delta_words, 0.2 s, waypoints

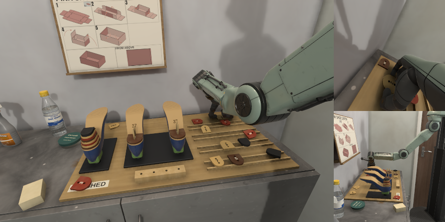R 265 413 744, -1 99 14, 100 0 4, 27, tips 22 24 129, 22 89 130, 8 52 89, -14 49 80. Base. Camera 423, -2 43 90, 100 5 0

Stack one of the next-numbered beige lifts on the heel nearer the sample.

R right 0 close 1t499500503i501498500m500500499r500500499 B500500500
